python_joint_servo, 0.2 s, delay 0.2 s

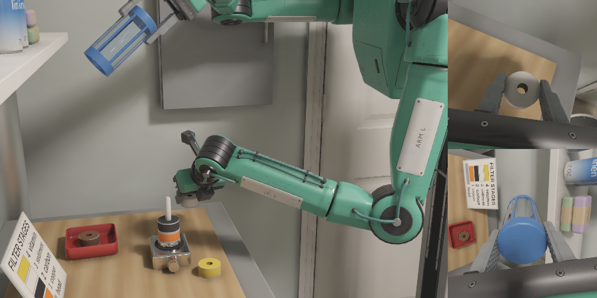R joints 90 -10 -74 80 -137 79 -31, 631 270 1350, 68 37 -64, 56 31 77, 56. L joints 8 5 -14 100 42 -74 133, 566 55 935, 33 -66 -68, -89 -46 1, 44. Torso joints 822. Camera 470 1197 1387, 1 -96 -28, -100 -1 -1
right.servo_j([1.565, -0.166, -1.294, 1.403, -2.383, 1.373, -0.545])
right.gripper.move(0.056)
left.servo_j([0.144, 0.095, -0.243, 1.750, 0.736, -1.294, 2.320])
left.gripper.move(0.044)
torso.move(0.822)

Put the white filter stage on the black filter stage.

right.servo_j([1.565, -0.165, -1.295, 1.404, -2.384, 1.373, -0.544])
right.gripper.move(0.046)
left.servo_j([0.175, 0.150, -0.126, 1.923, 0.722, -1.418, 2.502])
left.gripper.move(0.040)
